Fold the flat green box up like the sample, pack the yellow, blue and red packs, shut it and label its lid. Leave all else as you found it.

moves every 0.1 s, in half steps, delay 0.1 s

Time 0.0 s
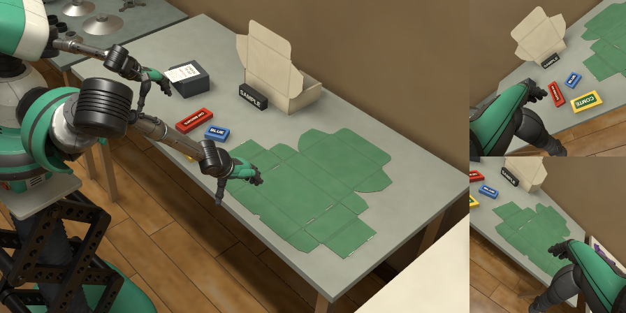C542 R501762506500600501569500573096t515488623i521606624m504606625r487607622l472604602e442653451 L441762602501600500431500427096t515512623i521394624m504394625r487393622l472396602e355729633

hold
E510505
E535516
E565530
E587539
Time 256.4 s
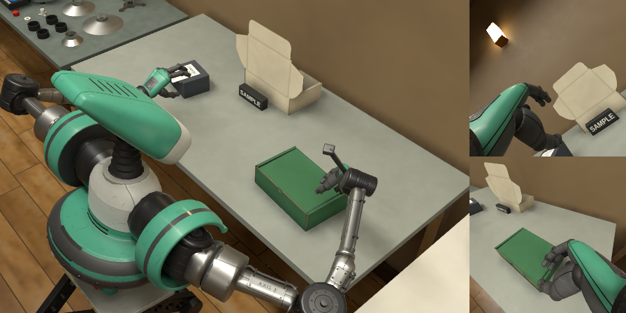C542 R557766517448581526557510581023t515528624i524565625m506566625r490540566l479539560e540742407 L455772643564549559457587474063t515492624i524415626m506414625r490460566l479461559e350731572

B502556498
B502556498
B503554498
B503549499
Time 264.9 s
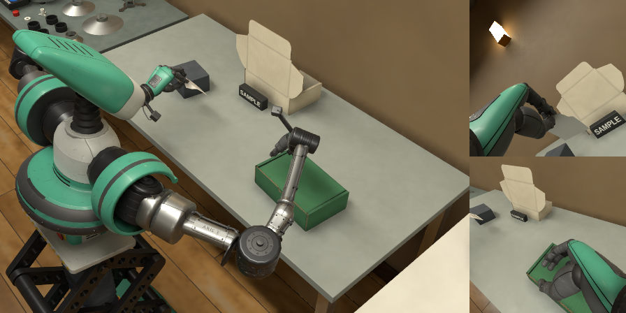C542 R533766549448581527558510581023t515528624i524565625m506566625r490540566l479539560e514742439 L465768634560549564460587471000t514461624i523451625m506449623r490457556l478459551e351741621

L562500437502496501500t503491497e597528524
L564498439500496500500e601528516
L564496439500496500500e603528508
L562496437500496500500e603528498
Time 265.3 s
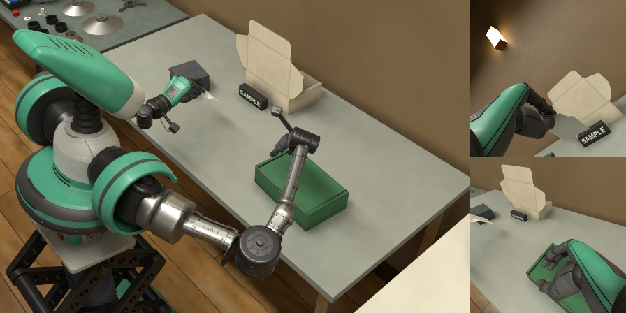C542 R533766549448581527558511581023t515528624i524565625m506566625r490540566l479539560e514742439 L479768620557549566460587470000t515461624i523451625m506449623r490457556l478459551e373747625

L562498437500496500500e601526491
L559500442e594522484
L553498448500498500500e582520480
L542496459500498500500e563514480
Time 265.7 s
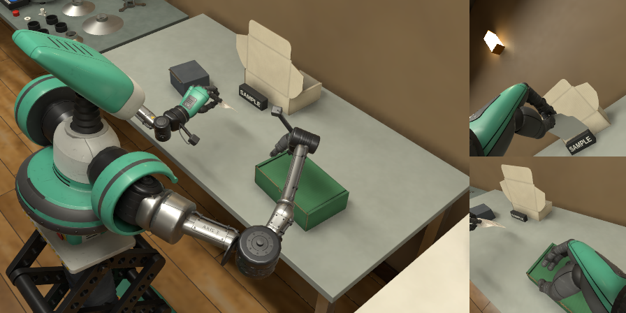C542 R533766549448581526558511581023t515528624i524565625m506566625r490540566l479539560e514743439 L492768608555549567461587469000t515461624i523451625m506449623r490457556l478459551e394752622

L529498472500498500500e545508483
L514500486
hold
hold
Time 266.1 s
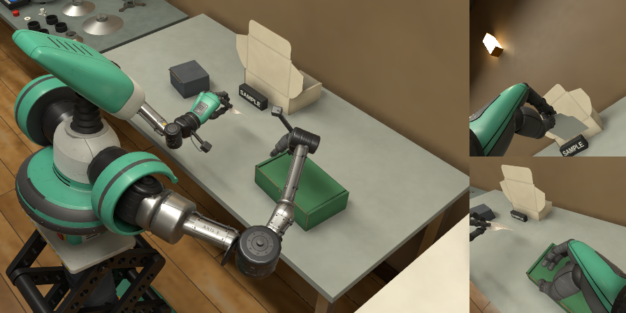C542 R533766549448581527558510581023t515528624i524565625m506566625r490540566l479539560e514742439 L498767602554549568461587468000t515461624i523451625m506449623r490457556l478459551e400753620

hold
L498498499 B500497499
B500489497
B500477494
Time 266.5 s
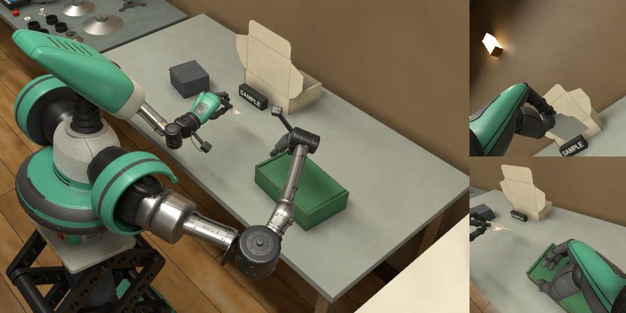C542 R533766549449582526558511581023t515528624i524565625m506566625r490540566l479539560e515742437 L498767602555549568462587468000t515461624i523451625m506449623r490457556l478459551e401753618

B499466491
B499457489
B499451487
B499448486
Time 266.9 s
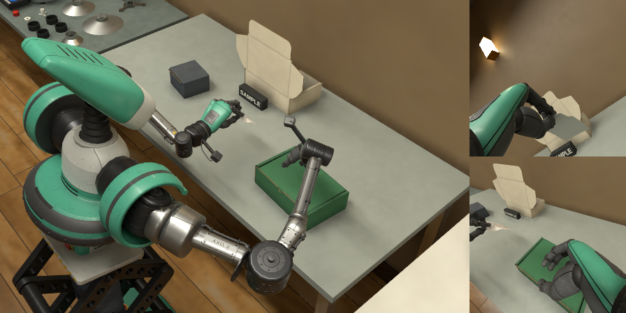C542 R544766532449581528561511579023t515528624i524565625m506566625r490540566l479539560e524742419 L511767586557549566461587469000t515461624i523451625m506449623r490457556l478459551e416753604

B499448486
B499451487
B499458489
B499467491
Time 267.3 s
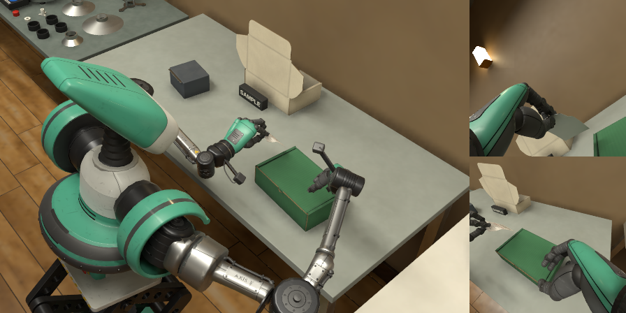C542 R560766508450581530564510576023t515528624i524565625m506566625r490540566l479539560e534742398 L528767564559549564459587471000t515461624i523451625m506449623r490457556l478459551e433753587

B500477494
B500488497
hold
hold
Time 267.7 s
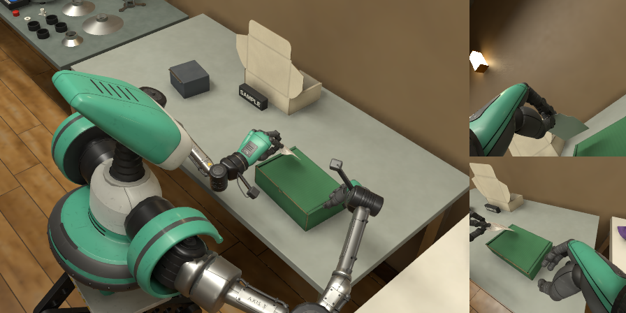C542 R565766499451581531565510575023t515528624i524565625m506566625r490540566l479539560e536742391 L535767555560549563459587472000t515461624i523451625m506449623r490457556l478459551e438753581

hold
hold
hold
R504504515500498500500 L513504492
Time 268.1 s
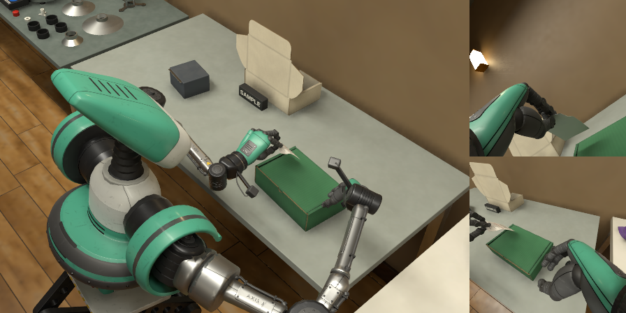C542 R564766500451581531565511575023t515528624i524565625m506566625r490540566l479539560e536742391 L534767556560549563459587472000t515461624i523451625m506449623r490457556l478459551e438753582

R505510535 L525508485
R509516557500496500500 L539512479
R513520572500494500500 L550516474
R516524582500492500500 L551522472e547512467
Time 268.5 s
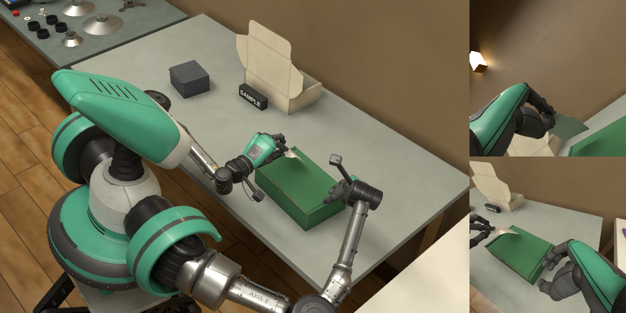C542 R566769509450581530563511577023t515528624i524565625m506566625r490540566l479539560e541746402 L541769552560549563459587471000t515461624i523451625m506449623r490457556l478459551e446756577

R517526587500494500500 L544526475e542510468
R516524586501494498500 L531524483500500500500t503489496m500505497
R513518580501494498500 L517522490t503488496i499505498m500506497
R509516560499496497500 L505524496
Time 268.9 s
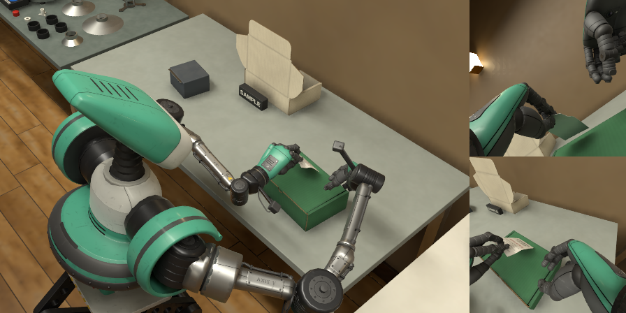C542 R570774527448581527558511581023t515528624i524565625m506566625r490540566l479539560e544749422 L549775548560549563459586471000t515461623i524451625m506449623r490457556l478459551e452758571

R508512542 L499526497t503489496
R504506522501500498500 L493524495t502492497i498505498m499505498
L488520492
L487518491
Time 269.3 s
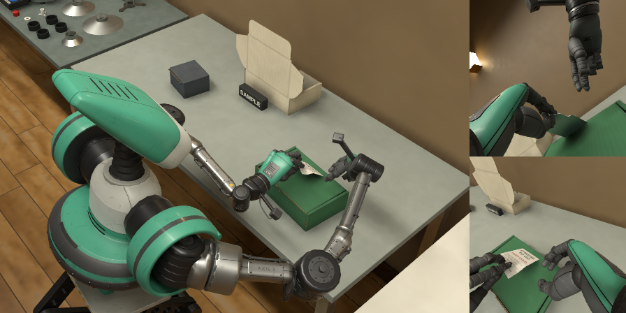C542 R571776535448581526557511582023t515528624i524565625m506566625r490540566l479539560e544749428 L549780547560549563459586471000t515461623i524450625m506450623r490457556l478459551e452761570

L486520493
R493502510 L488520492e499504497
R484506520 L490518493
R476512532 L492516494
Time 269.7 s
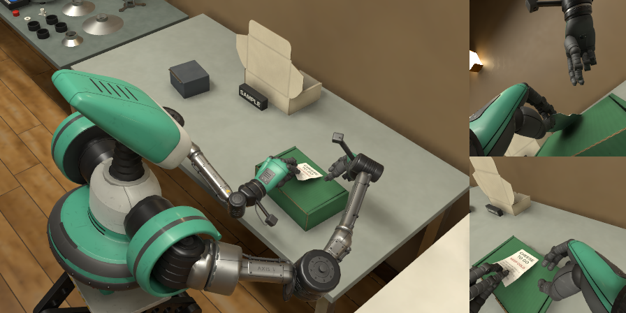C542 R570776536448581526557510581023t515528624i524565625m506566625r490540566l479539560e544750429 L546785545560549563459587472000t515461623i524450625m506450623r490457556l478459551e451763569

R467516540 L491520496
R464520545e498504528 L493522495
R463524547e497504529 L493524495
R468528543 L495514497
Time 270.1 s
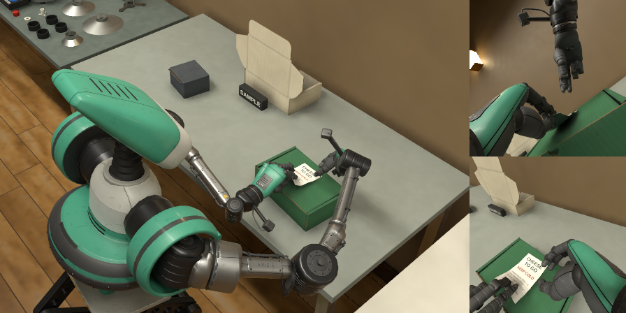C542 R563780545448581526557511581023t515528624i524565625m506566625r490540566l479539560e543751435 L545789544560549563459586471000t515461623i524450625m506450623r490457556l478459551e451765568

R473532535
R480530525
R487524515
R494518508
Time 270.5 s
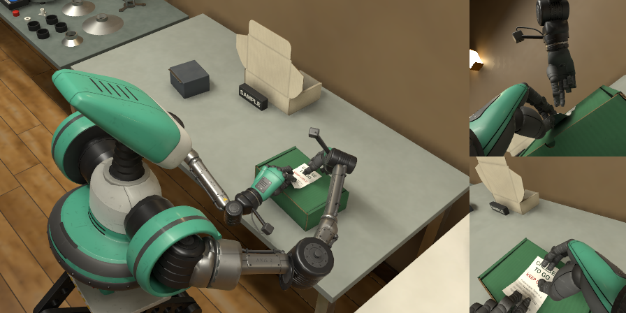C542 R558787552448581526557511581023t515528624i524565625m506566625r490540566l479539560e542754440 L544791544560549563459586471000t515461623i524450625m506450623r490457556l478459551e451765568

R499516502
R498516499
R498516499
R500514500
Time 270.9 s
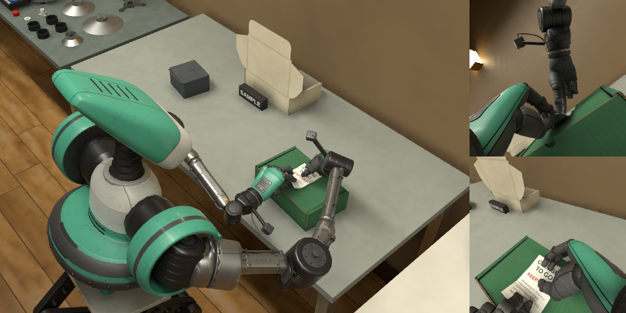C542 R558791553448581526557511581023t515528624i524565625m506566625r490540566l479539560e541755440 L544791544560549563459586471000t515461623i524450625m506450623r490457556l478459551e451765568

R501514498
R499514497
Rm500502502
hold
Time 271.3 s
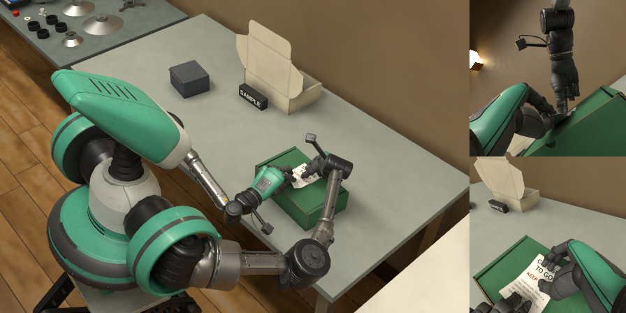C542 R558792553448581527557509582022t515528624i524565625m507564624r490540566l479539560e541756440 L544790544560549563459587472000t515461623i524450625m506450624r490457556l478459551e451765568

hold
R499512497m499503503 Lt501496499i499503499m500502499
Rm499504503 Lt501500500i500499500m500501500
Lt500501500m500499500
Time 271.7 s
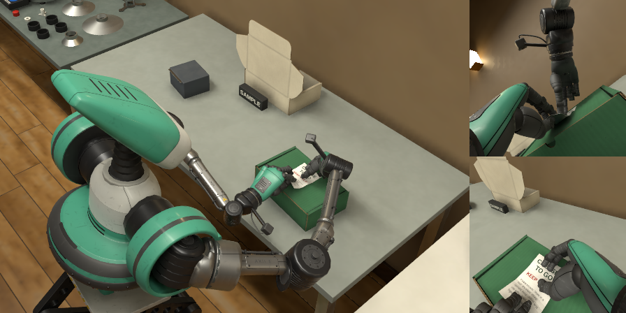C542 R558791553449581527557509581021t515528624i524565625m507563624r490540566l479539560e541756440 L544791544560549563459586472000t515462624i524450626m506450624r490457556l478459551e451765568

Rm499505503 Lt500502500i500498500m500498500
Lt500502500i500497500m500497500
Rm499506503 Lt500503500i500497500m500497500
Lt500510500i500486501m500489501r500502504l500500502
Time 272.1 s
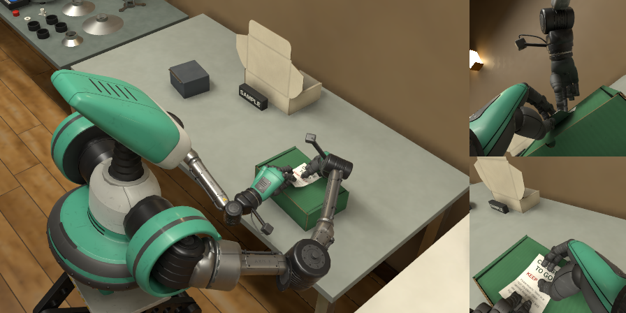C542 R558791553449581527557509582022t515528624i524565625m506564624r490540566l479539560e541756440 L544790544560549563459587471001t515464624i524448625m506448624r490457556l478459551e451765568

Lt500512500i500488500m500489501l500501503
Rm499507503 Lt500512500r500502507l501502506
Rm499507504 Lt500508500r500500504l501502505
Rm500508504 L497498498r500500504l500500503
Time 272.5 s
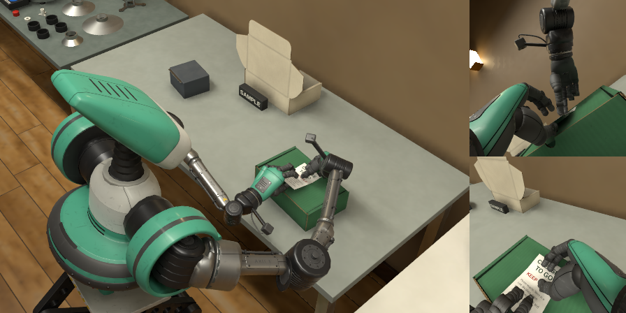C542 R558791553448581527557509582022t515528624i524565625m506564624r490540566l479539560e541756440 L544791544560549563459587472024t516476624i524436625m506437625r490459561l479460556e451765568

L492496494m500499501r500500502l500500502
Rm500509504 L483492486t499503501r500500502l500500502
L473492479t498501500m500499500r500500502
Rm499513505 L468492476t498500500
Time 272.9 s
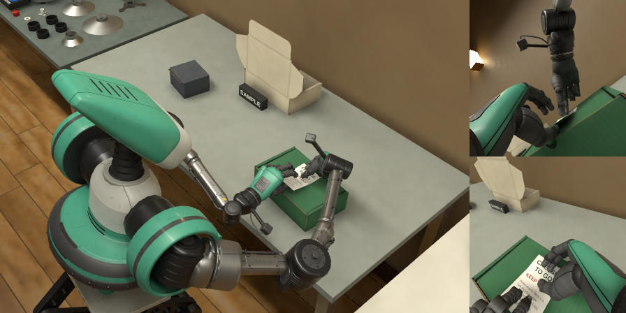C542 R557791553448581527557509582020t515528624i524565625m506560624r490540566l479539560e541756440 L542789542560549563459587472028t517478624i524435625m506436626r490459564l478461559e450766568

Rm499514505 L467494474t498498500r500501501
Rm499515505 L466500479t500495500e488518496
Rm500515504 L464502478t500493500e480530494
Rm500516505 L465502476e478534490
